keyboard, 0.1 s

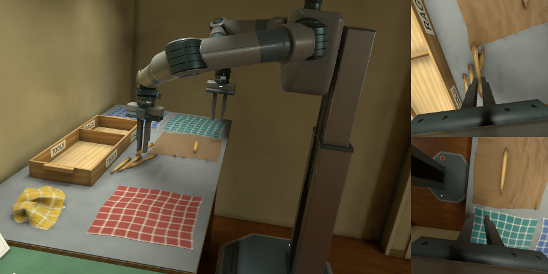R 108 506 1698, 0 100 0, -99 0 14, 29. L -182 546 1332, -2 100 -7, 97 0 -23, 12. Base. Camera 604, 3 34 94, 99 -10 0

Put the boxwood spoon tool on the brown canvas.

L> d14 f1 w18 q1 x12
